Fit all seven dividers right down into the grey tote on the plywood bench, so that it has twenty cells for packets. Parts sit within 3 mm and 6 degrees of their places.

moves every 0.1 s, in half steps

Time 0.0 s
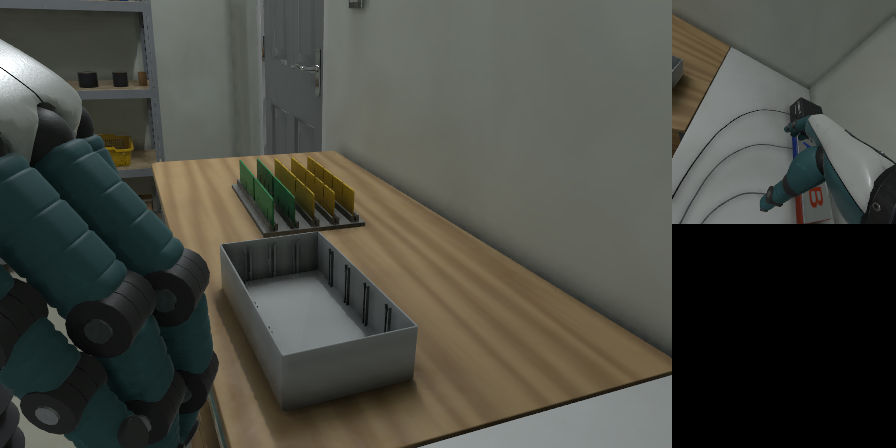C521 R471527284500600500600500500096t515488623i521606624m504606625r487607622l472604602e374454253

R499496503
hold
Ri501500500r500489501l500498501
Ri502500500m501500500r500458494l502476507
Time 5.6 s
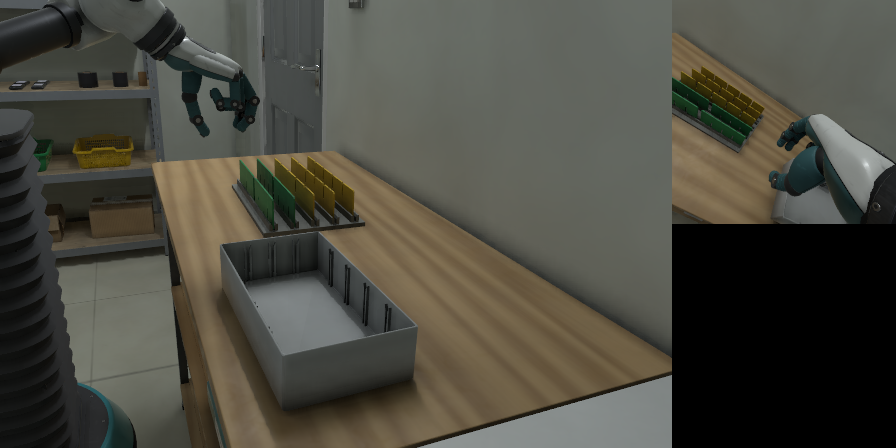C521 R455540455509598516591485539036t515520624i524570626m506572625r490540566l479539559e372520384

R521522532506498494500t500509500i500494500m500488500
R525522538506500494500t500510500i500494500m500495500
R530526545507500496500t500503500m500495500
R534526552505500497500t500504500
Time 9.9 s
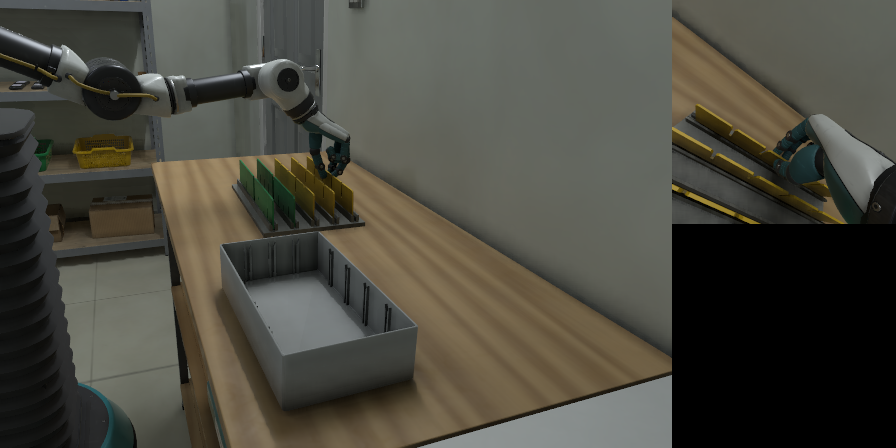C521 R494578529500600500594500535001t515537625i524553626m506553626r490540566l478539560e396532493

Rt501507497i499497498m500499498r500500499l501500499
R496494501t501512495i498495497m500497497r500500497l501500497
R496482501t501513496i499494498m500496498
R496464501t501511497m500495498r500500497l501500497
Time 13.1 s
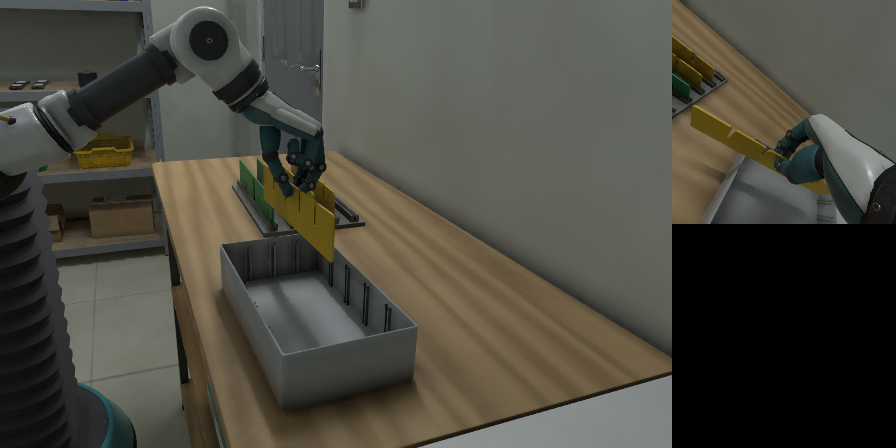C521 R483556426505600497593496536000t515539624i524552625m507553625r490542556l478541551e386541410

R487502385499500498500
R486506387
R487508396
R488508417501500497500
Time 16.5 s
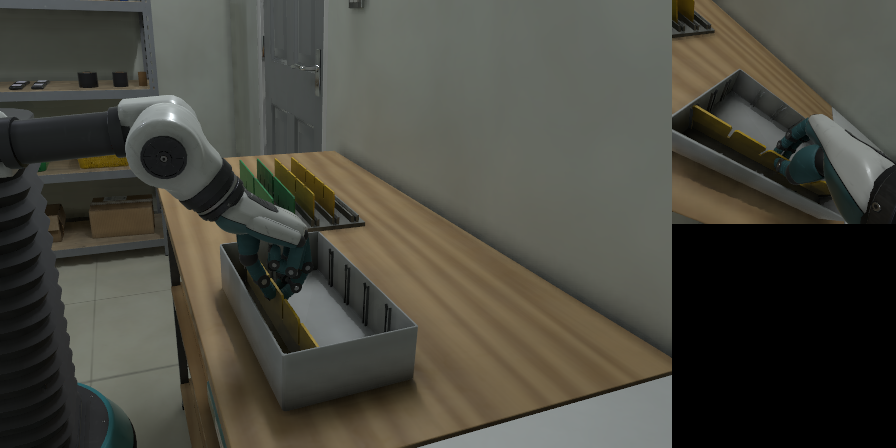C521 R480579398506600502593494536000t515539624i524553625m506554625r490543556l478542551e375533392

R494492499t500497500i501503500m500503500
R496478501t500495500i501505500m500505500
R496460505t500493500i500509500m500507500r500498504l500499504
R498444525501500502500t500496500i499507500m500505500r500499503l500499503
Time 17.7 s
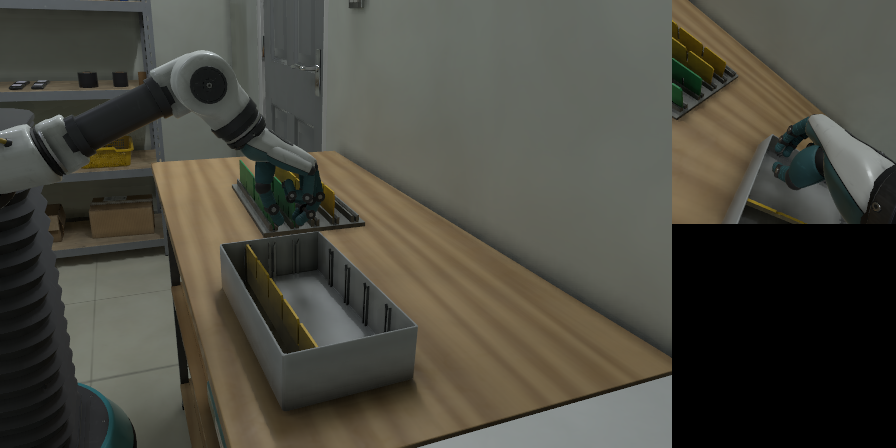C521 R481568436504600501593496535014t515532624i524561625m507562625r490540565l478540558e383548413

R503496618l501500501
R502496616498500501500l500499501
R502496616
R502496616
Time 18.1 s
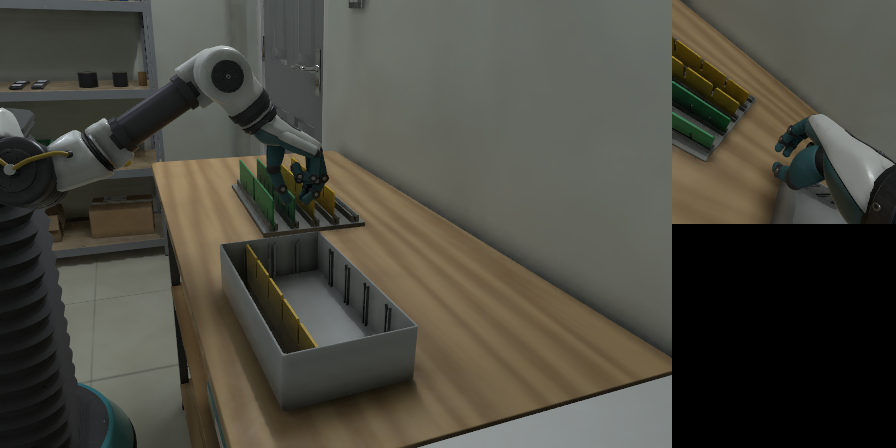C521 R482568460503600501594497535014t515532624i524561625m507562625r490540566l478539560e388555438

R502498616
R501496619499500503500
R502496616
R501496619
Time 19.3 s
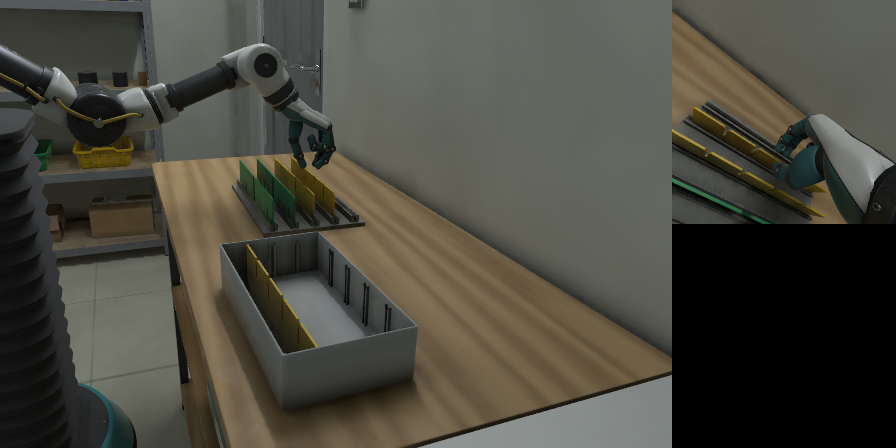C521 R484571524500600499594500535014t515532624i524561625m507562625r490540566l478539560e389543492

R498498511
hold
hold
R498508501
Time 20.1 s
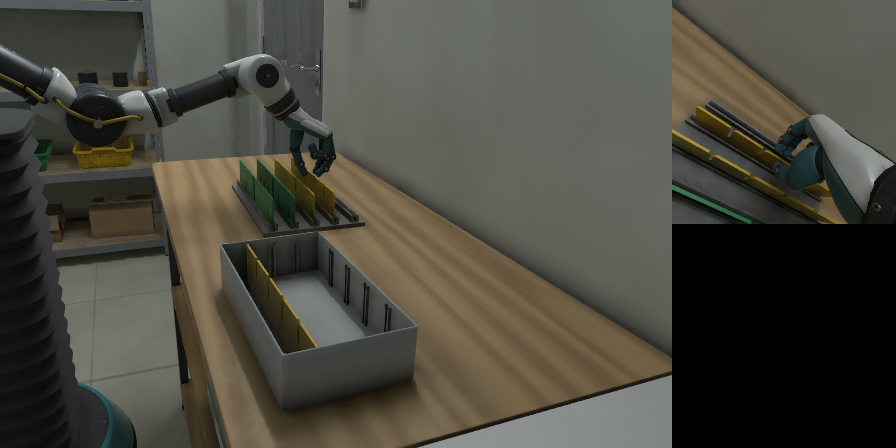C521 R484576526500600500593500535013t515533624i524560625m507561625r490540566l478539560e388543491

R497510502t500503501i500495500m500496501
R498504501t500503501i500494500m500495501
Rt500503500i500495500m500495500
Rt500505500i500495500m500494500
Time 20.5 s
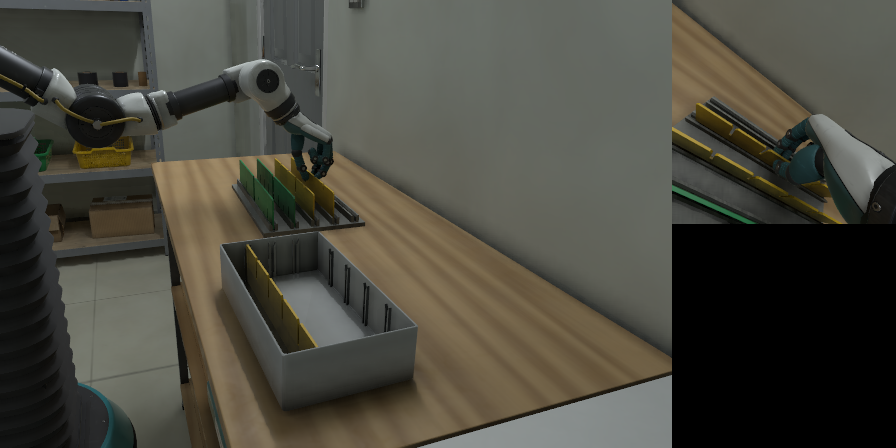C521 R485578526500600500593500535003t516536625i524553626m507555626r490540566l478539560e388544491

Rt499505500
Rt500504499i499497499m500498499
R496494501t501509497i498495498m499497497r500500498l501501498
R496484501t501513495i498493497m499494496r500500497
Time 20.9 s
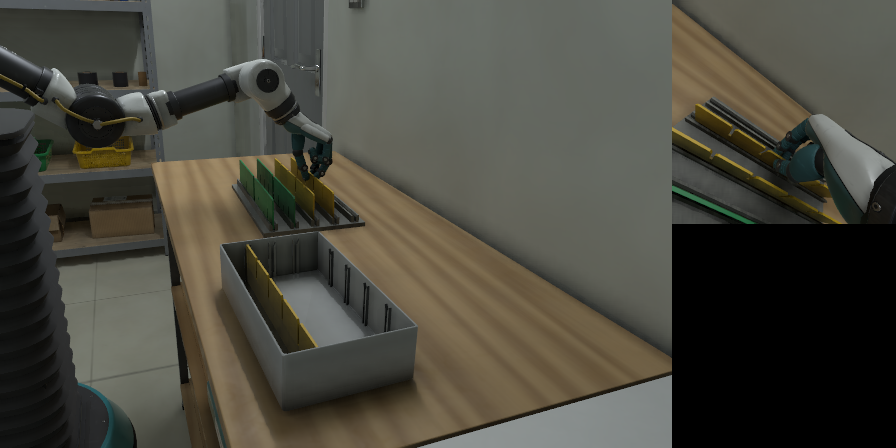C521 R484578526500600500594500535000t515538625i524552626m507553626r490540566l478539559e388544491

R498466501t501513495l501501497
R498442501t501514495i498492497m500493497r500500497
R497426502r500500497l501500498
R497422502l500500498
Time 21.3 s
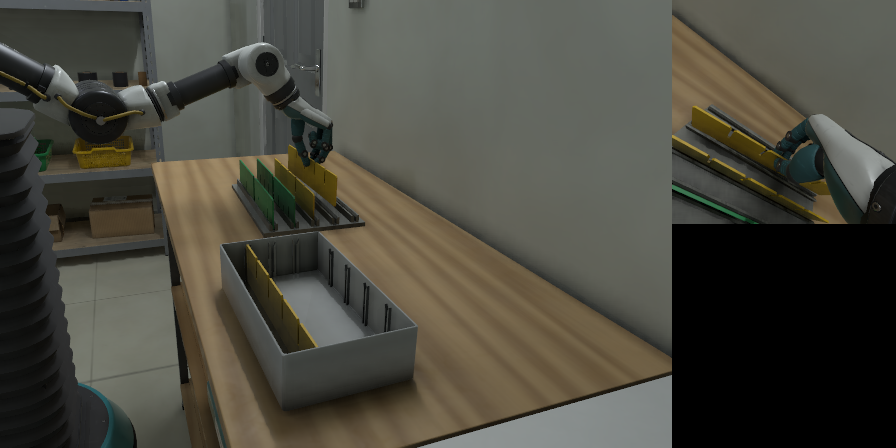C521 R484568526500600500594500535000t515539624i524551626m507552625r490540562l479540556e389541492

R498434501r500500497l500500498
R498456501
Rr500501497l500501498
R497494499
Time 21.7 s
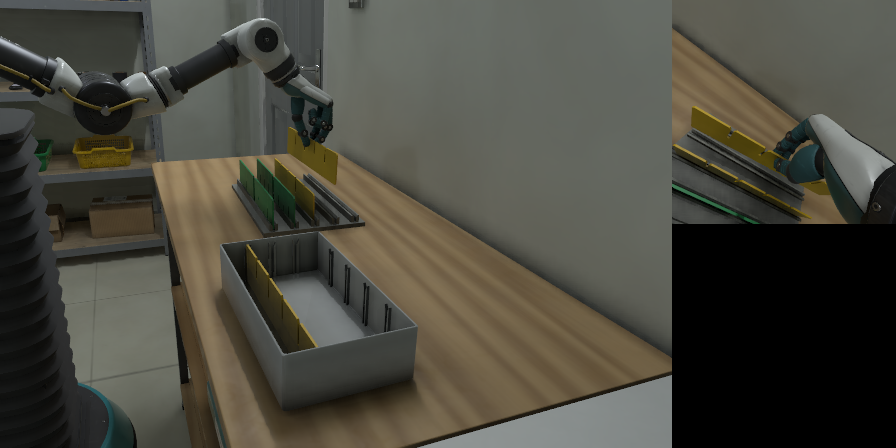C521 R484560526500600500594500535000t515539624i524551626m507552625r490540559l479540554e391538493

hold
Rr500501498l500501498
R498492487
R498484461
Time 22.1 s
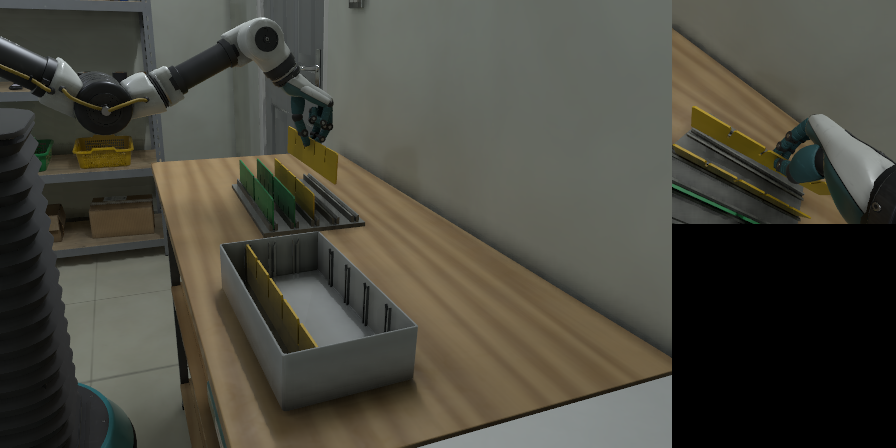C521 R485559525500600500593500536000t515539624i524551626m507552625r490542557l478542552e391538493

R499480429t502514495r499501499
R500480405
R502486394
R503490391499500498500
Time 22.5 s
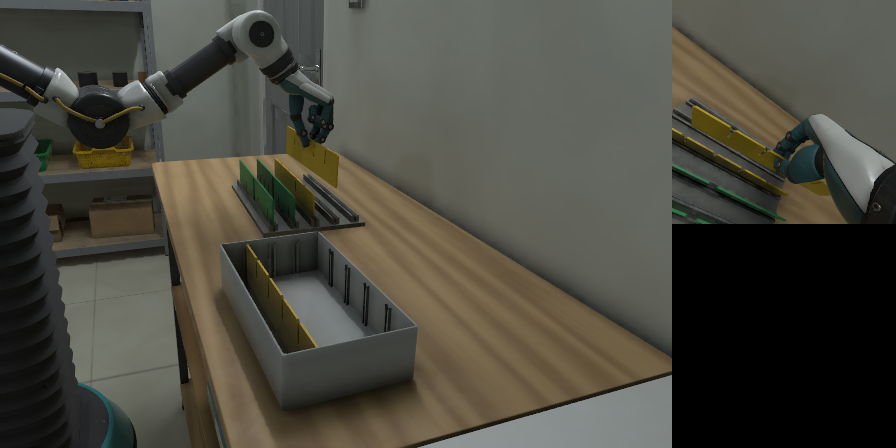C521 R485556507500600500594500535000t515539624i524551626m507552625r490542556l478542551e394543483

R501494389
R500496390
R501496389499500498500
R501496389
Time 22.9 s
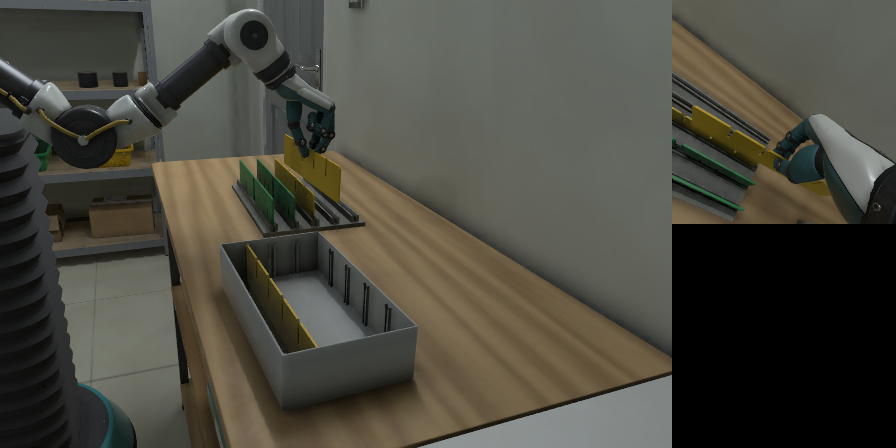C521 R486556485501600499593499535000t516539624i524551626m507552625r489542556l478542551e396548465

R501496389
R501496389499500498500
R501496389
R501494392
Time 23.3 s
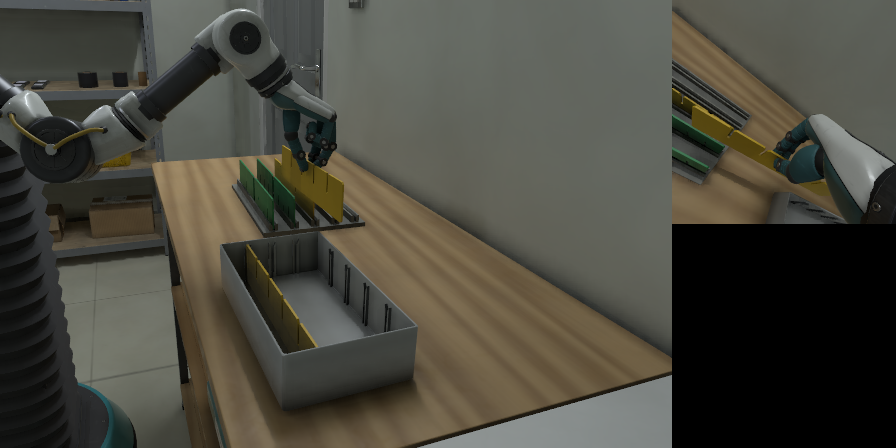C521 R487556462502600499593498536000t516539624i524551626m507552625r489542556l478542551e396549444

R500496390499500498500
R500496390
R501496389
R503494391499500498500
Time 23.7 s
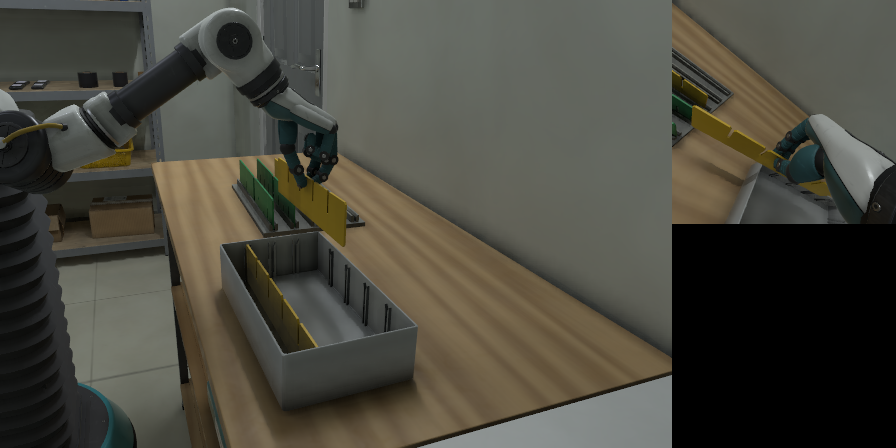C521 R487556439503600498593498536000t516539624i524551626m507552625r489542556l478542551e393544423

R501496392
R500500390499500498500
R499504393
R500510397
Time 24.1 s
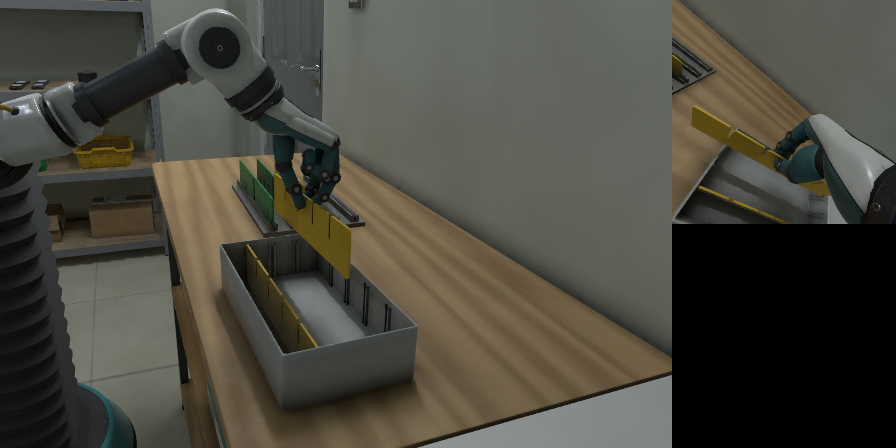C521 R488557417504600498593497536000t516539624i524551626m507552625r489542556l478542551e389536408

R501510413501500497500
R501508432
R500504460499500498500
R497500485
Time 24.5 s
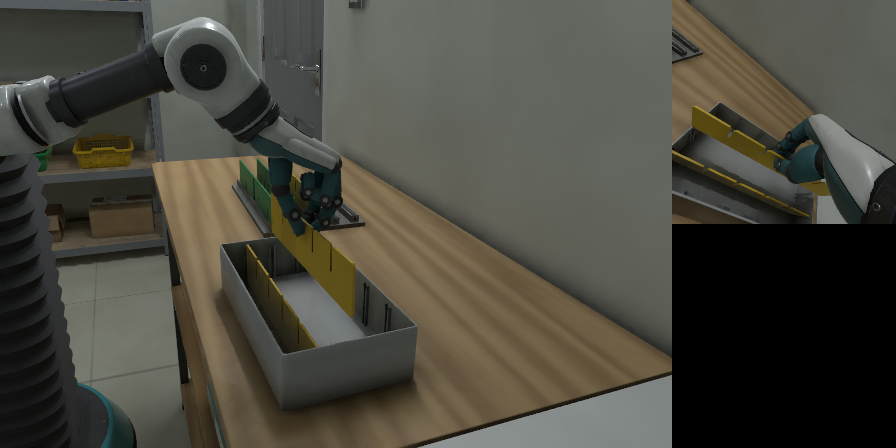C521 R489560402505600498593496536000t516539624i524551626m507552625r489542556l478542551e388531402

R496496498
hold
hold
R497500502499498498500
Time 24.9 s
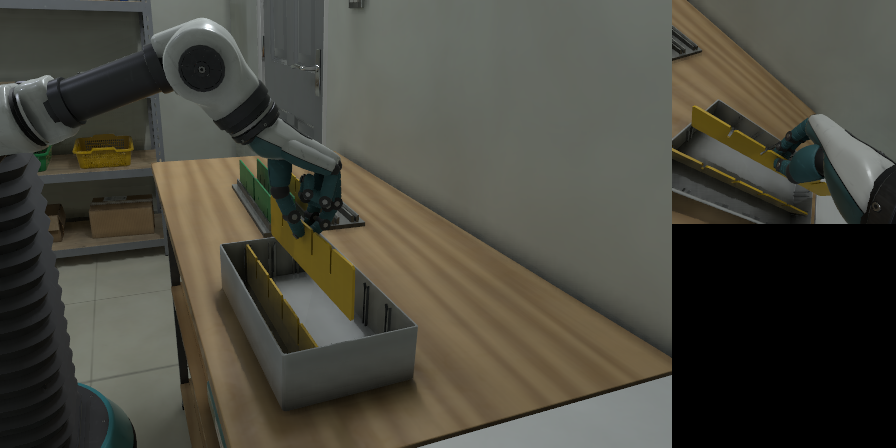C521 R489560402505600498593496536000t516539624i524551626m507552625r489542556l478542551e387531402

R496506505
R496508505
R495508503
R495508503
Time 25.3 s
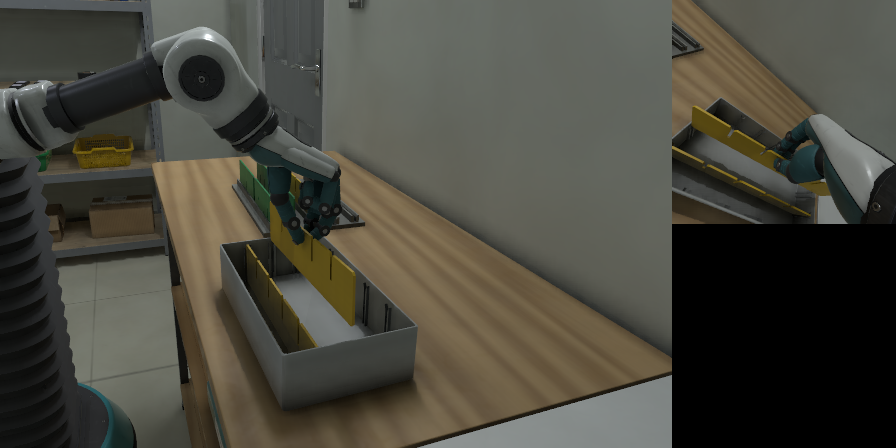C521 R489562402505600497593496537000t516539624i524551626m507552625r489542556l478542551e387532402

R494508506
R496510505502500499500
R498514501504500499500
R498516497507500503500
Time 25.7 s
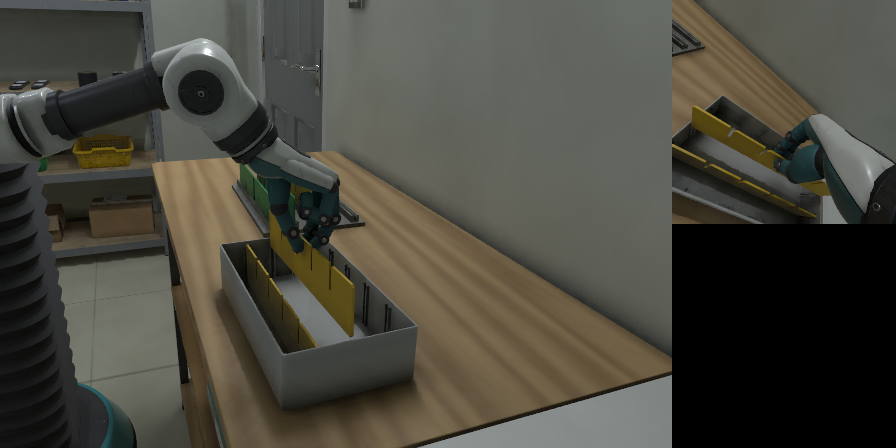C521 R489565402505600499593495537000t515539624i524551626m507552625r489542556l478542551e386533402

R499518496507500503500t503514495m498493497r500501500
R499522498504500502500
R497526499
R496530501
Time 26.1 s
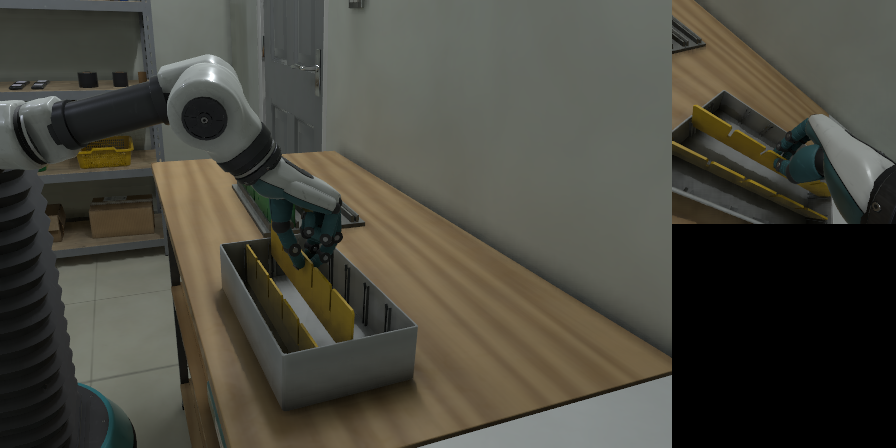C521 R489571402504600502593496537000t516538624i524551626m506552626r490543556l478542551e387534403

R496534501
R497534502
R498528501
R498518501
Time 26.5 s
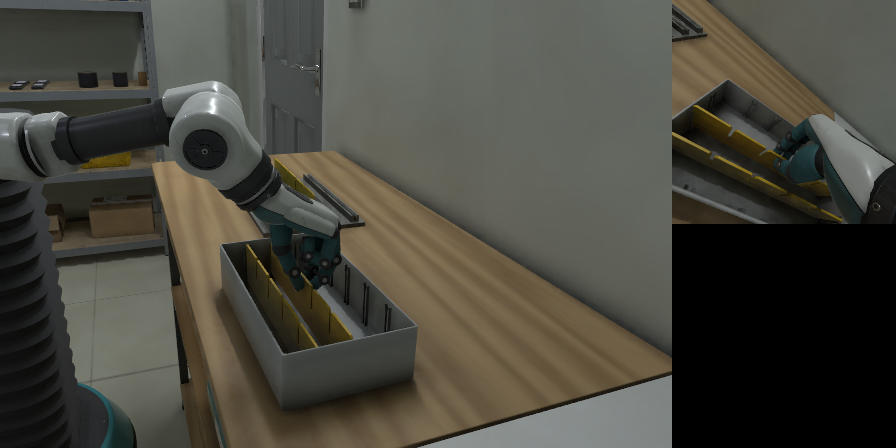C521 R489578402504600502593496537000t516538624i524551626m506552626r490543556l478542551e387536405

R496508501
R496502501
hold
hold
R497496502t502510497i498495498m500495498
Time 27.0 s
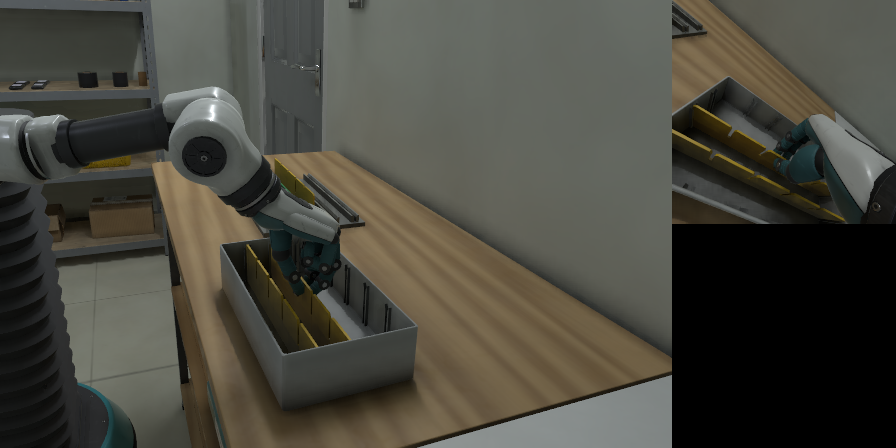C521 R489579402504600502593496537000t516538624i524551626m506552626r490543556l478542551e387537405

R496496501t501504499i499498499m500498499
R496494501t500499500i500501500m500501500
R493490500t500497500i500503500m500503500
R494476502t500495500i500505500m500505500
R496458505t500493500i500511500m500509499r500498503l501498502
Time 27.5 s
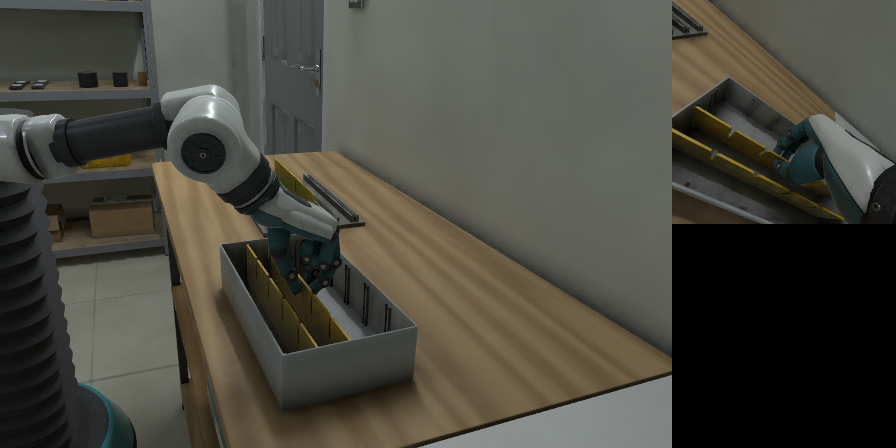C521 R488578401504600502593496536005t515536625i524555626m506555626r490543556l478542551e386536404

R494444528t500496500i500508500r500497504l500499503
R491440556501500502500t500499500i500504500m500504500r500498507l501498506
R486460588l500500504
R486480610r500500504l500500502
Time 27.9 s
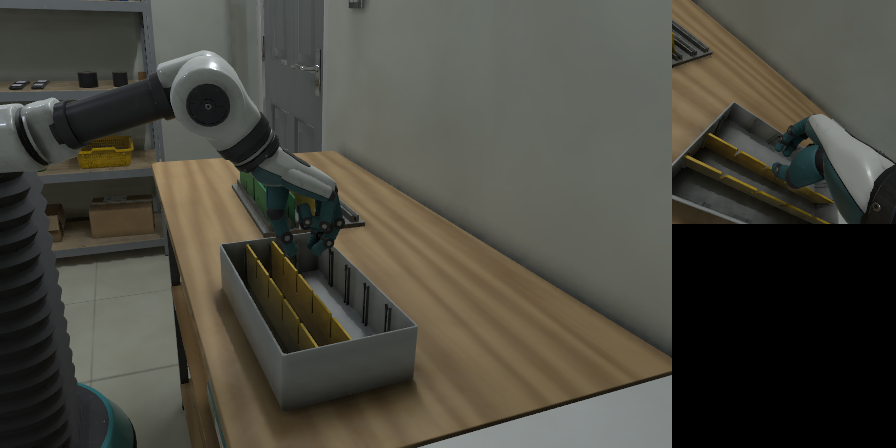C521 R487568411503600502593496536015t515532625i524562626m506562626r490540563l478540556e386537404

R483496621498500501500l500500502
R486496621r500500502
R485496622r500500502
R483496621l501500501
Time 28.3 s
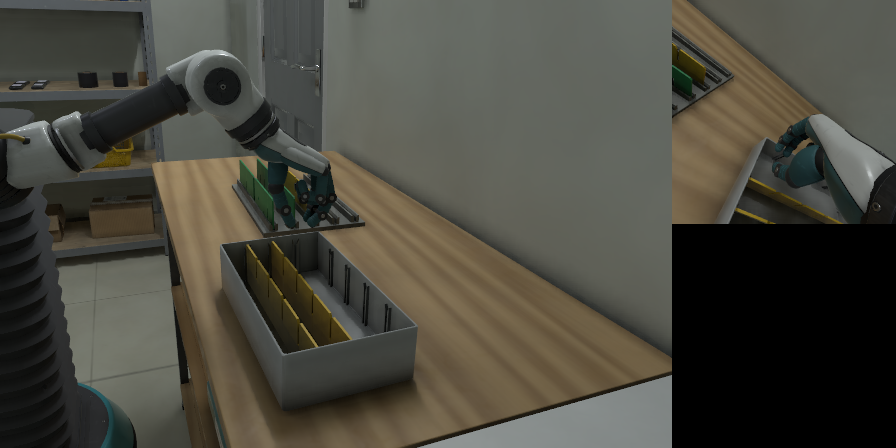C521 R485568435503600501593497536015t515532625i524561626m506562626r490540565l478540558e386547417

R483496621499500503500
R483496621
R486496621l500499501
R485498622
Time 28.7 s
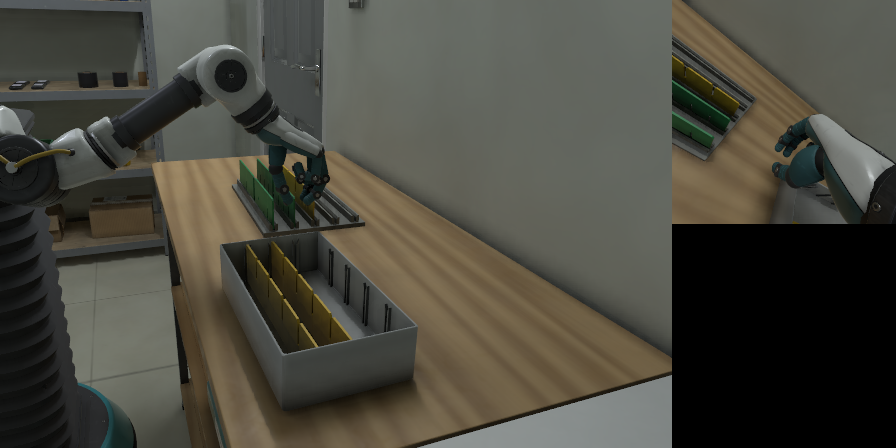C521 R482568460502600501593498536015t515532625i524561626m506562626r490540566l479539559e388555438

R483496621
R484496618
R485496620498502501500
R485496622
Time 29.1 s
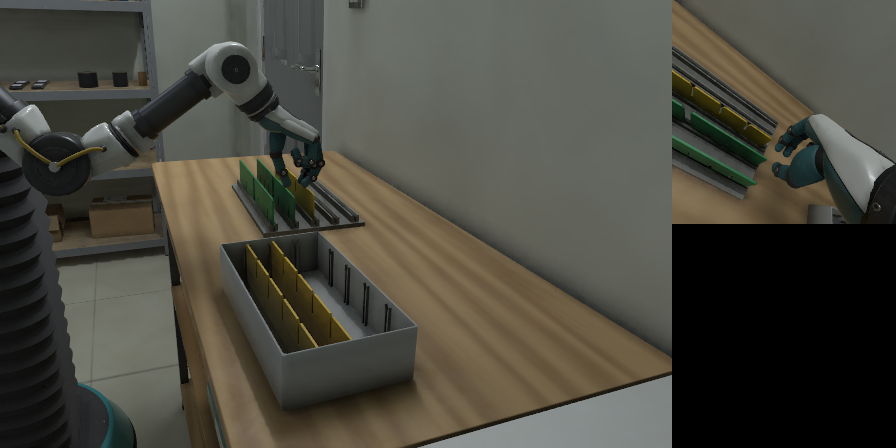C521 R479568484501600501593498536015t515532625i524561626m506562626r490540566l478539560e387557462

R483498621
R484500618
R486504617500500500500
R486510610
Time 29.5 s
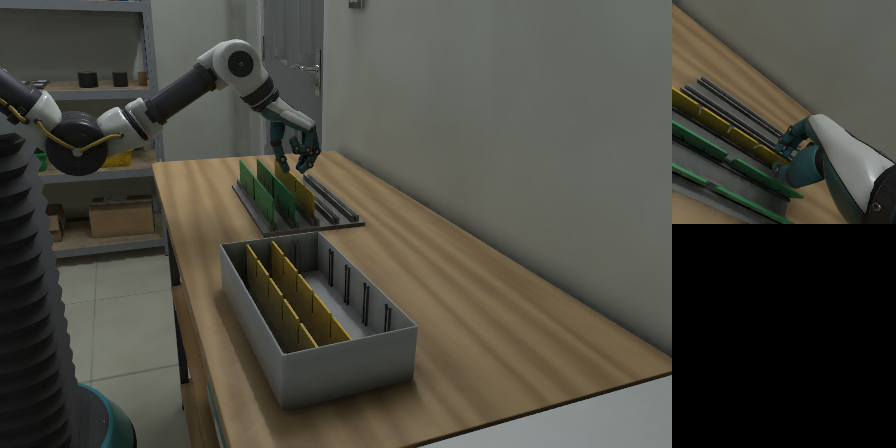C521 R477569508501600500594499535015t515532625i524561626m506562626r490540566l478539560e384553483

R488512587
R490512561500500500500
R495506532
R496500512
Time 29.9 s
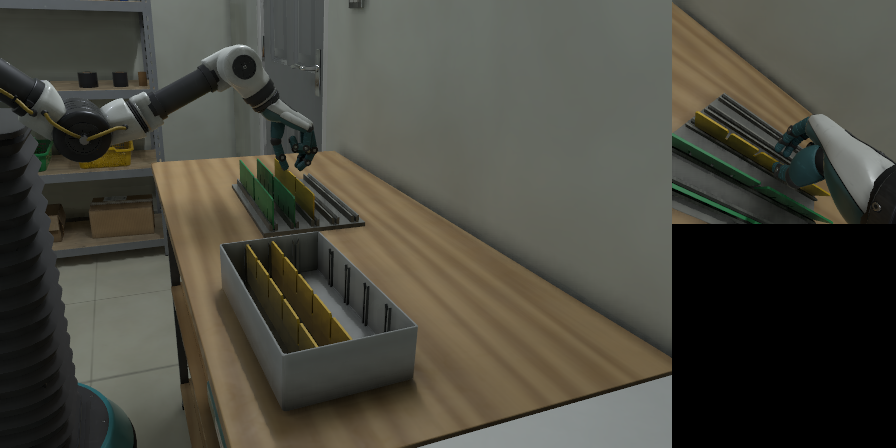C521 R475571522500600500594500535015t515532625i524561626m506562626r490540566l478539560e381550492

R498496501500500500500
hold
hold
R496506501
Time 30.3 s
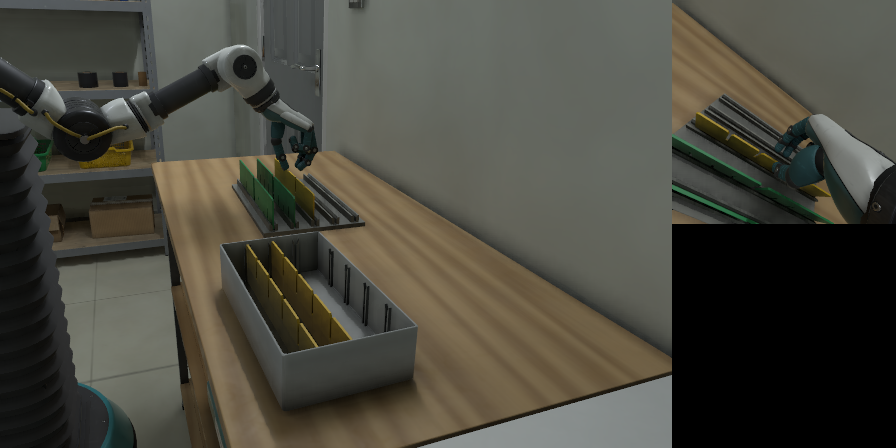C521 R475571522500600500594500535015t515532625i524561626m506562626r490540566l478539560e381550492

R496518501
R496524501
R497520499t500506500i500494500m500494500
R497516499
